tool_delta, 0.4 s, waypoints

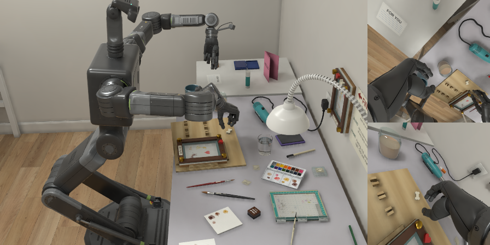R 133 1040 1643, -1 100 -1, 82 1 58, 25, tips 15 27 125, 24 67 125, 6 66 125, -9 40 66, -22 39 59. L 99 915 2006, -12 47 -88, -6 -88 -46, 23, tips 15 -27 124, 24 -66 125, 6 -66 125, -10 -40 66, -21 -39 59. Base. Camera 1117, -3 53 85, 100 5 0

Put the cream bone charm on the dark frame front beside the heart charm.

R518527509499500600501t500500500i500500500m500500500r500500500l500500500 L499499499500500500501t500500500m500500500l499500499 B500500500
